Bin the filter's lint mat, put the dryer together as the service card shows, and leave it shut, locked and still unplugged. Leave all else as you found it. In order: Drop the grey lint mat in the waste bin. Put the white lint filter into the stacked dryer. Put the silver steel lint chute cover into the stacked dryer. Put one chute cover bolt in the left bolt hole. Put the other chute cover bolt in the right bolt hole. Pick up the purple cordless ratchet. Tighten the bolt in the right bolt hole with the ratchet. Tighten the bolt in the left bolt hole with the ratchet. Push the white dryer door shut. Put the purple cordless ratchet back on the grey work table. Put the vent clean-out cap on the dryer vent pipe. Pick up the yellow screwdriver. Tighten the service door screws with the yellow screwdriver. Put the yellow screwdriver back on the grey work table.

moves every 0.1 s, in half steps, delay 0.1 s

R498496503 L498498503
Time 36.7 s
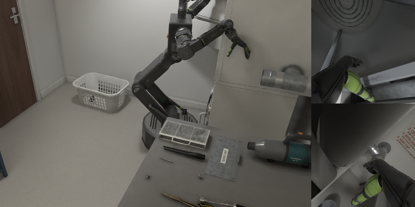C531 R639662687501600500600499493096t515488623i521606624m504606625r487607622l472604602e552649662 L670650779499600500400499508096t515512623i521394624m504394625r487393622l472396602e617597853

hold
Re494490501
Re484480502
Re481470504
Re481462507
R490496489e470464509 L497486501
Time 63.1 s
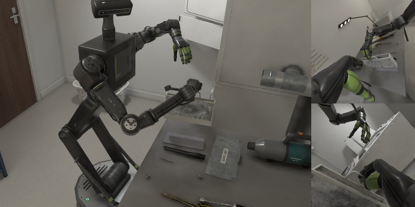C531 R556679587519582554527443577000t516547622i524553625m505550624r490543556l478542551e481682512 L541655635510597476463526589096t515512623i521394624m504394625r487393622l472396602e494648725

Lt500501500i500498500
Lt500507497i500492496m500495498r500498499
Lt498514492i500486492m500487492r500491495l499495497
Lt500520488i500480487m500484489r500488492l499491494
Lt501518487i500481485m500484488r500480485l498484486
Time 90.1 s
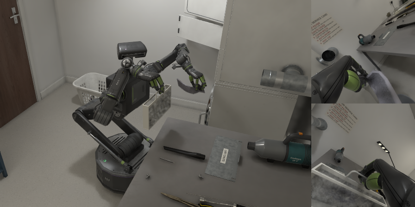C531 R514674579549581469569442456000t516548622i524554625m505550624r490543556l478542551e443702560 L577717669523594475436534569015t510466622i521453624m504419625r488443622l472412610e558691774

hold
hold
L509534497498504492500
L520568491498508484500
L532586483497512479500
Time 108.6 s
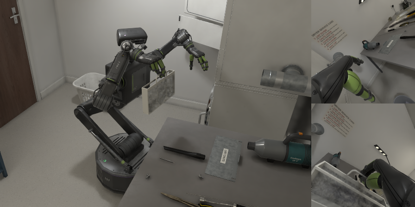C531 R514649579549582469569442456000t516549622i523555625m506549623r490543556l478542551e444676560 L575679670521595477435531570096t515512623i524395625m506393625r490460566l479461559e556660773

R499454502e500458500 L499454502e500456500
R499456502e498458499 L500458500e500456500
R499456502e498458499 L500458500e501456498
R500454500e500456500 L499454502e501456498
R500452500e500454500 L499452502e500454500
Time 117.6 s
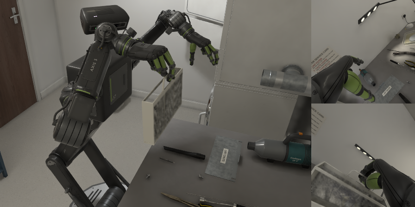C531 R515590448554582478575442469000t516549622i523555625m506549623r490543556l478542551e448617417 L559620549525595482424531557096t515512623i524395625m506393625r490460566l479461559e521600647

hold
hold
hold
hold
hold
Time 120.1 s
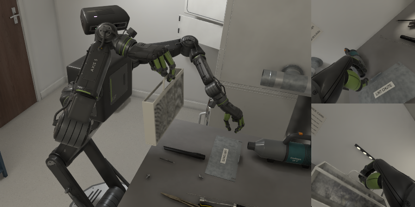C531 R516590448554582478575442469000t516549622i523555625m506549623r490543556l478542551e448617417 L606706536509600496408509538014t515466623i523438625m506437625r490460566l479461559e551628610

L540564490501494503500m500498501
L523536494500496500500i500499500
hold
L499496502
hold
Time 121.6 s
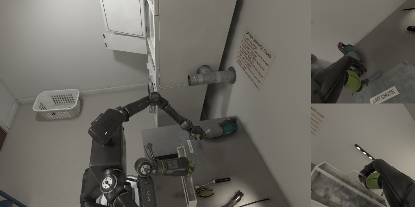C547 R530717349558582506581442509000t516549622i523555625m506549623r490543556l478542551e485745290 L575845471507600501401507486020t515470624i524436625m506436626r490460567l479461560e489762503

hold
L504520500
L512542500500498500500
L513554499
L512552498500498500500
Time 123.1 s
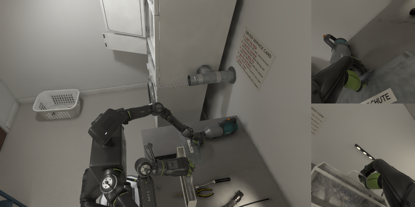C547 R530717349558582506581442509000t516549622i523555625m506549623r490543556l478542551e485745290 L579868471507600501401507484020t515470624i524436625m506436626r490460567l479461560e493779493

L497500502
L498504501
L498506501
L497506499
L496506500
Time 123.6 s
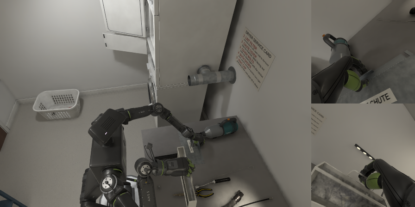C547 R530717349558582506581442509000t516549622i523555625m506549623r490543556l478542551e485745290 L579869471507600501401507484020t515470624i524436625m506436626r490460567l479461560e493780492

L497506499
L498498501
hold
Lt500501500
hold
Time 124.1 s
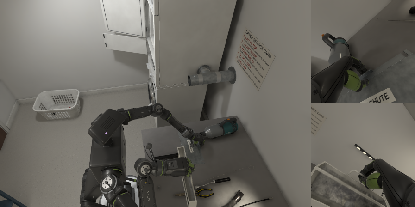C547 R530717349558582506581442509000t516549622i523555625m506549623r490543556l478542551e485745290 L579870471507600501401507484020t515471624i524436625m506436626r490460567l479461560e493780492

L497498502
hold
Lt500496500i500505500m500505500
hold
Lt500495500i500506500m500506500
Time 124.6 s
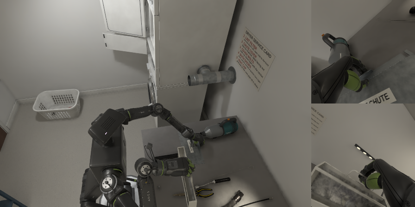C547 R530717349558582506581442509000t516549622i523555625m506549623r490543556l478542551e485745290 L579870471507600501401507484017t515469624i524438626m506438626r490460567l479461560e493780492

Lt500496500i500506500m500506500
Lt500496500i500501499m500501499
Lt500496500m500499499
Lt500496500i500498500
Lt500496500
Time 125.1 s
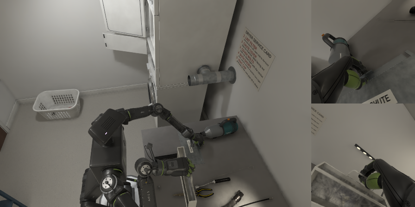C547 R530717349558582506581442509000t516549622i523555625m506549623r490543556l478542551e485745290 L579870471507600501401507484007t515463624i524441625m506441625r490460567l479461560e493780492

Lt500496500i500499500
Lt500496500
Lt500496498i499504499m500502499r500500499l500500499
Lt501490496i499507499m500505498r500500497l500500498
Lt501485494i498509498m500508497l501500497
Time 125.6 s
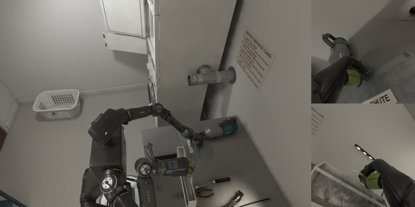C547 R530717349558582506581442509000t516549622i523555625m506549623r490543556l478542551e485745290 L579870471507600501401507484002t515458624i524442625m506441625r490460566l479461559e493780492

Lt501486494r500500497
Lr500500497l501499497
Lt502486494i499508497r500500497
Lr500500497l500500498
Lr500500497l500500498
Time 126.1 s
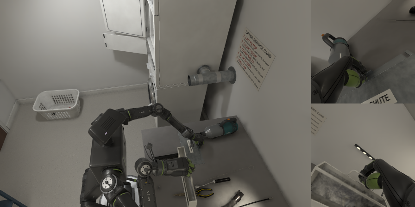C547 R530717349558582506581442509000t516549622i523555625m506549623r490543556l478542551e485745290 L579870471507600501401507484000t515457623i523443625m507443624r490460561l479460555e493780492

hold
L496494500501500497500r500499497l500499498
L491482500502500487500
L486470499504500477500
L484462500504500470500r500499499l500499498
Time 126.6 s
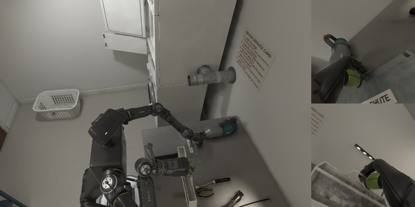C547 R530717349558582506581442509000t516549622i523555625m506549623r490543556l478542551e485745290 L578867471513599503402513484000t516457623i524443625m507443624r490459558l479460553e490780497

L483460498503500469500
L483460498503500469500
L482462496505500468500r499499499e474514528
L478466498506500469500e477514524
L476466497506502469500e476516523
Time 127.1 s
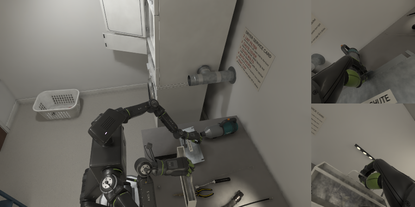C547 R530717349558582506581442509000t516549622i523555625m506549623r490543556l478542551e485745290 L575857470541591507410542485000t516457623i524444625m507443624r490458557l478459551e482783507

L473468497505502468500e477522517
L473468497505500468500
L470470496504500470500
L469472494504500470500
L468474495505500468500
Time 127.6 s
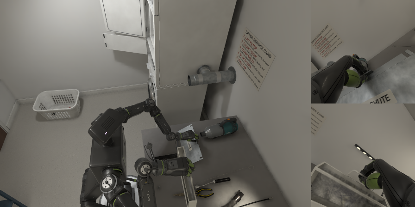C547 R530717349558582506581442509000t516549622i523555625m506549623r490543556l478542551e485745290 L569848470565575511426566488000t516457623i524444625m507443624r490458556l478459551e476789511

L468476495505500468500
L466476496505500468500e491518500
L465478494505500468500
L463482495506500469500
L462484494506500469500
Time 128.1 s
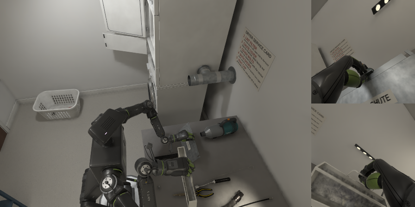C547 R530717349558582506581442509000t516549622i523555625m506549623r490543556l478542551e485745290 L561842468584552514449586491000t516458623i524444625m506443624r490458556l478459551e473795511

L462486494506500469500
L462484494504500470500
L463480495504500470500
L468474495503500473500e501508493
L473464497503500480500
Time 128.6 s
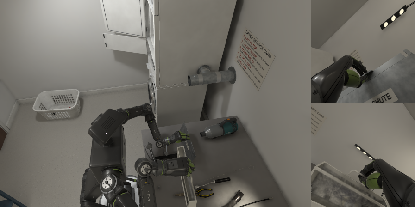C547 R530717349558582506581442509000t516549622i523555625m506549623r490543556l478542551e485745290 L552837467595526516474597496000t516458624i524444625m506444624r490458556l478459551e471800510

L480454497503500485500
L483450498502500487500
L485446497502500487500
L484440493502500487500
L485438481501500490500e507480505
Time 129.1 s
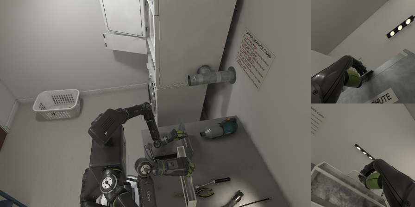C547 R530717349558582506581442509000t516549622i523555625m506549623r490543556l478542551e485745290 L547824466598513516487599498000t516458624i524444625m506444624r490458556l478459551e470797513

L483440457501502490500e513490495
L482446430e513512482
L484456408500502496500
L486464396501504497500e525536450
L487466393501504497500e525538443
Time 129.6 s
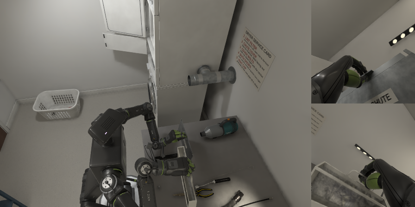C547 R530717349558582506581442509000t516549622i523555625m506549623r490543556l478542551e485745290 L543810449599507515493600499000t516458624i524444625m506444624r490458556l478459551e474800506

L484464397
L479460400501504497500e523534435
L475456402501506497500e519532435
L469448407e522520433
L465442412499506498500e528506434
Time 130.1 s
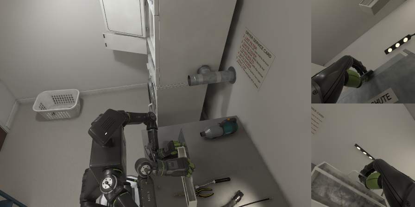C547 R530717349558582506581442509000t516549622i523555625m506549623r490543556l478542551e485745290 L539800420599506512494600499000t516458624i524444625m506444624r490458556l478459551e481809488

L460438419501506497500e522506437
L456434437501506497500e507516450
L452432472499506498500e500510479
L448434506499508498500e502494508
L451438527500506496500t500486495m499503499r500499499
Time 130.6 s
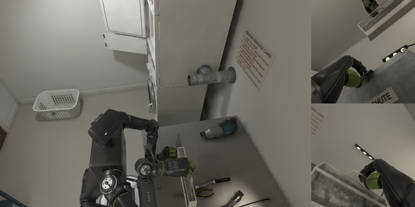C547 R530717348558582506581442509000t516549622i523555625m506549623r490543556l478542551e486745290 L528783404600505507495600499000t516458624i524444625m506444624r490458556l478459551e483810479

L460450531501504497500
L478472519
hold
hold
hold
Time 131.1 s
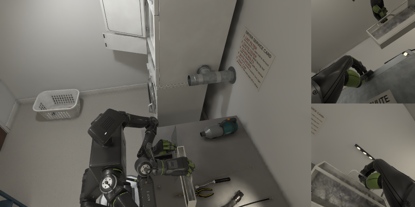C547 R530717349558582506581442509000t516549622i523555625m506549623r490543556l478542551e485745290 L521775409600504504496600500000t515458624i524444625m506443625r490457556l478459551e483809482

B499501501
B493505505
B483513513
B473521521
B464527527
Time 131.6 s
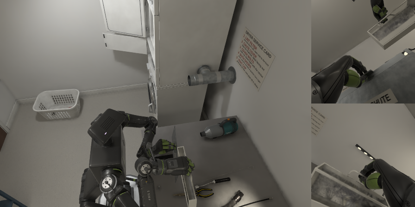C547 R528718354557582508581443510000t516549622i523555625m506549623r490543556l478542551e483744297 L517776413600504507496600500000t515458624i524444625m506444624r490457556l478459551e473809489

B456532532
B451535536
B450536538
B450536538
B452534536
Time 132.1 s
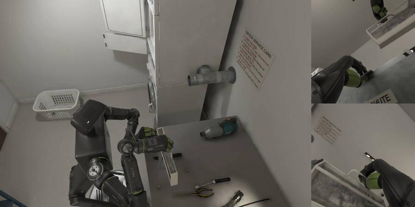C547 R503717384556581515579442521000t516549622i523555625m506549623r490543556l478542551e468745321 L486775441598503519497600499000t515458624i524444625m506444624r490457556l478459551e433809510

B457531532
B465526526
B474520520
B484512512
B494505505
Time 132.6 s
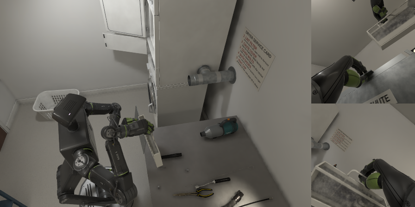C547 R483716404554581520576442529000t516549622i523555625m506549623r490543556l478542551e456745336 L460775460596503529497600499000t515458624i524444625m506444625r490457556l478459551e405809521

B500503501
B503507500
B504512499
B505517500
B506523500
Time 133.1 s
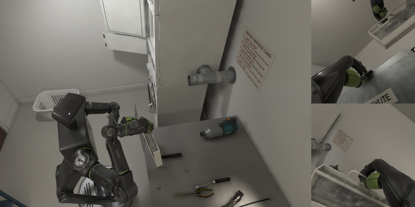C547 R485718407554582521576442529000t516549622i523555625m506549623r490543556l478542551e456744341 L461775463595504529496600499000t515458624i524444625m506444624r490457556l478459551e404809526

B508528500
B509532500
B510536501
B511540500
B512544500
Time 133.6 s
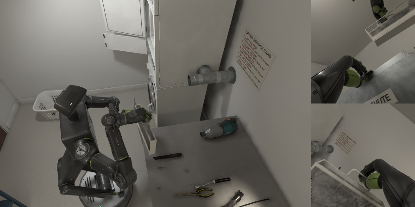C547 R482717426554582521576442529000t516549622i523555625m506549623r490543556l478542551e454745360 L458775481595504530496600499000t515458624i524444625m506444625r490457556l478459551e402809545

B513548500
B515552501
B516555501
B516558500
B517561500
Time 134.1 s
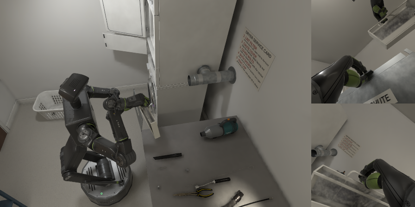C547 R479717455554582521576442529000t516549622i523555625m506549623r490543556l478542551e451744390 L455775510595504530496600499000t515458624i524444625m506444625r490457556l478459551e399809575

B518564500
B518566500
B519568501
B519569501
B520570500
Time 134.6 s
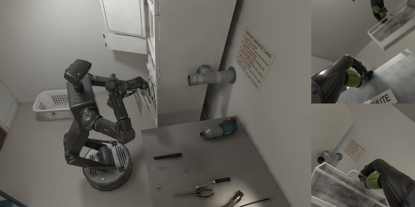C547 R475717492554581521576442529000t516549622i523555625m506549623r490543556l478542551e448745427 L451775547595504530497600499000t515458624i524444625m506444625r490457556l478459551e395809612

B520571500
B520572501
B520572501
B520572500
B520571500
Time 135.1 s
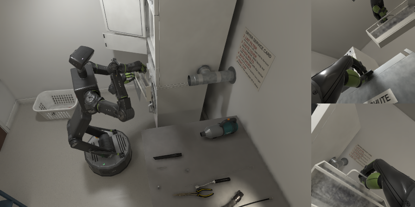C547 R471717532554582521576442530000t516549622i523555625m506549623r490543556l478542551e444745467 L447775587595504530497600499000t515458624i524444625m506444625r490457556l478459551e391809653

Li498508497m500504498 B520570500
B519569501
B518568501
B518566500
B518563500
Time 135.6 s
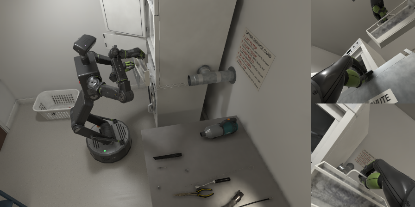C547 R467717571554582521576442530000t516549622i523555625m506549623r490543556l478542551e440745506 L443775626595504530496600499000t515458624i523444625m506444624r490457556l478459551e387809691

B517560500
B516558501
B516555500
B515551500
B513548500
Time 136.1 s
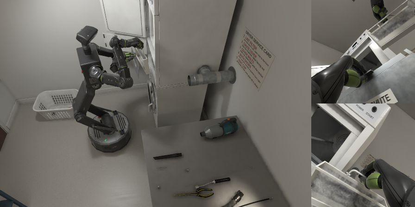C547 R464717604554582521576442530000t516549622i523555625m506549623r490543556l478542551e437745538 L440775660595504530497600499000t515458624i523444625m506444624r490457556l478459551e384809723

B512544501
B511540500
B510535500
B509531500
B507527500
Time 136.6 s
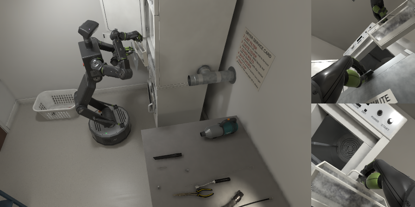C547 R461717627554582521576442530000t516549622i523555625m506549623r490543556l478542551e434745560 L437775683595504530497600499000t515458624i523444625m506444624r490457556l478459551e381809745

B506522500
B505517500
B503512500
B502507500
hold
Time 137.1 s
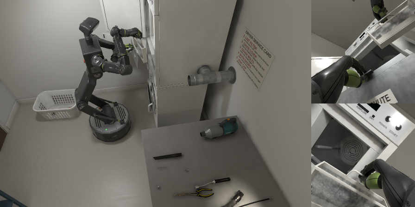C547 R460717638554582521576442530000t516549622i523555625m506549623r490543556l478542551e433745568 L436775693595504530496600499000t515458624i523444625m506444624r490457556l478459551e380809753

hold
hold
hold
hold
hold
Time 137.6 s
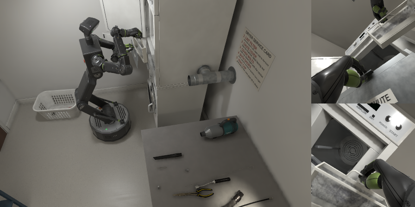C547 R461717637554582521576442530000t516549622i523555625m506549623r490543556l478542551e433745569 L437775692595504530496600499000t515458624i523444625m506444624r490457556l478459551e380809754

hold
hold
hold
R498498508
R496498518498502501500e501488506
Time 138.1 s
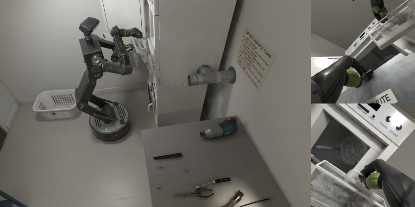C547 R461717637554581521576442530000t516549622i523555625m506549623r490543556l478542551e434745569 L437775692595504530496600499000t515458624i523444625m506444624r490457556l478459551e380809754

R500500532497504504500e502478512
R501502543498504505500e509476525
R504504557499504507500e513472536
R506506568498506508500e512462546
R507508578498508508500e509454554
